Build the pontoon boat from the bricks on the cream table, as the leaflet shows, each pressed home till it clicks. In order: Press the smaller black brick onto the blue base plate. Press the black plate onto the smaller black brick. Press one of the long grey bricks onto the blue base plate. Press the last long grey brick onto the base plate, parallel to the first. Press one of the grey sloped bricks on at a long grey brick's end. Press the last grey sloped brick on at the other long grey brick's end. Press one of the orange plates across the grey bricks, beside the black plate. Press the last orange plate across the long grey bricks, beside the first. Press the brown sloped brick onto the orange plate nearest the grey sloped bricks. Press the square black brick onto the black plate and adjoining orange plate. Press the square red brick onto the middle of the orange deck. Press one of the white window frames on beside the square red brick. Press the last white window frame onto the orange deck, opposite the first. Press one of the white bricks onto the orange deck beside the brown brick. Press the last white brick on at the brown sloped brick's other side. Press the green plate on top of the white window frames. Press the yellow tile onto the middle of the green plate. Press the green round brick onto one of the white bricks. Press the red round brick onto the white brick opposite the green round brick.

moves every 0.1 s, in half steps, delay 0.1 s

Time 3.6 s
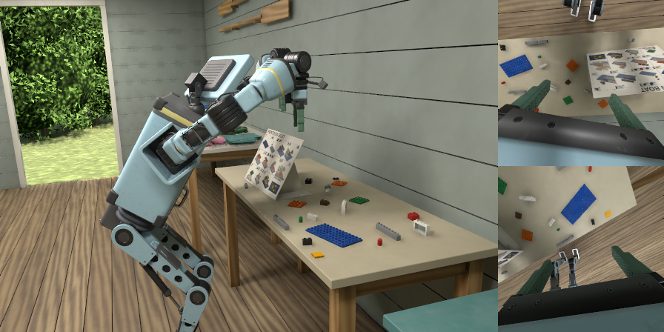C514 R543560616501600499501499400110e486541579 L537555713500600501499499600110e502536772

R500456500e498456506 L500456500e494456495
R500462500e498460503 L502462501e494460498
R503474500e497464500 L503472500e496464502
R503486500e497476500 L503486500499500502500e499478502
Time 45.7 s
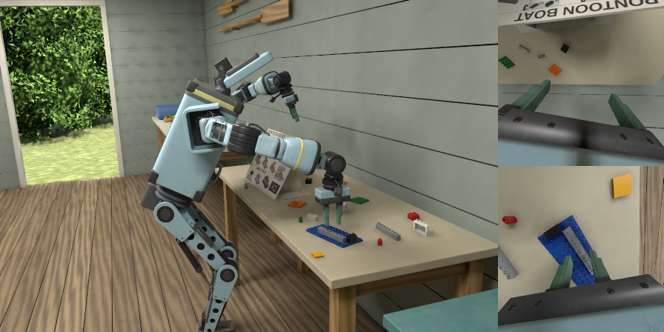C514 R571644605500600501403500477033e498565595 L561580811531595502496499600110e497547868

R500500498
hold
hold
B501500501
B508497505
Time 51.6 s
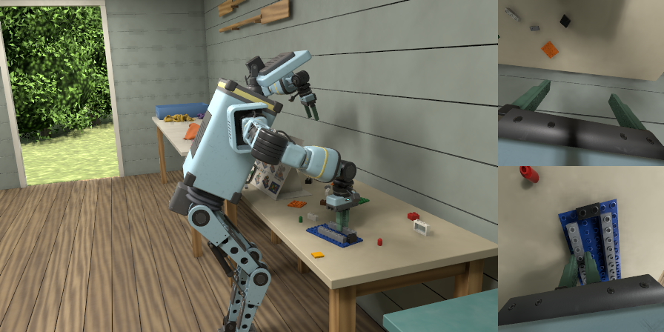C514 R581653614500600501416501446014e518569580 L584580815530595506483499599110e513547863

R499506496
R500512498
R500518500
R500522500
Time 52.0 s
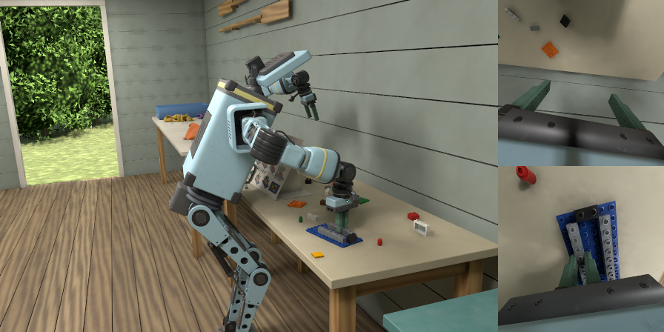C514 R581653613500600501416501446014e517569580 L584580815530595506483499599110e513547863

R500528500
R500526500
R500524500500500500500
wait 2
R500512500
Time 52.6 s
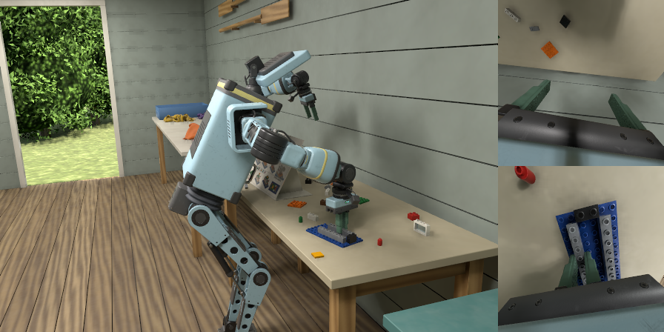C514 R581654614501600500416501446014e518569581 L583580815530595506483499599110e513547863

R500504500500500500510
R500502500
hold
hold
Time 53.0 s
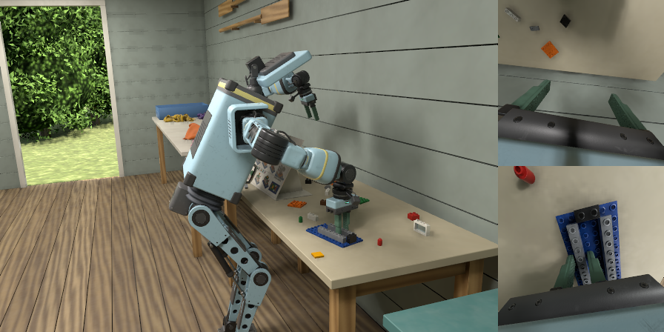C514 R581655613500600500416500446024e518569581 L584580815530595506483499599110e513547863

hold
hold
Le496490499
Le492482499
Le489470496
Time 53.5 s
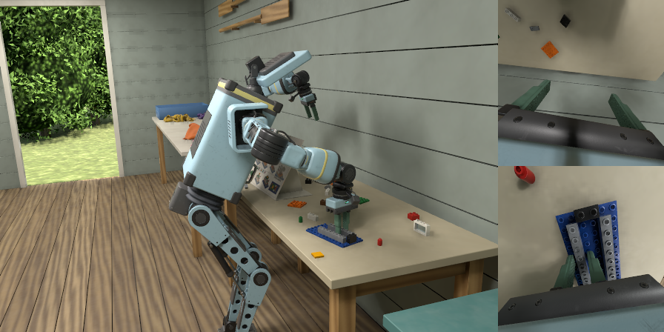C514 R581654614501600500416501446024e518569580 L584580815530595506483499599110e513546863

Le487468496
L500498498e487466494
R500500500 Le489470494
Le489468492
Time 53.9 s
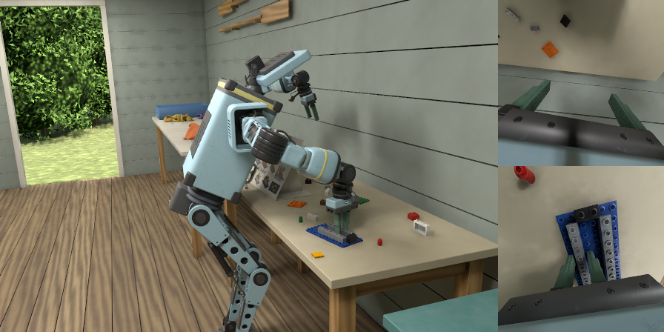C514 R581655614501600500416501446024e518568581 L584580815530595506483499599110e510540862

Le487468492
Le488466490
hold
hold
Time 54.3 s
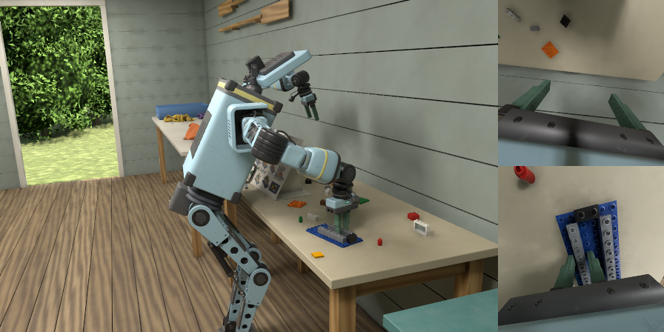C514 R581654614501600500416501446024e518568581 L584580815530595506483499599110e507533861

hold
hold
R500494500 L500504498500500500460
R500470500 L501516492500494502460
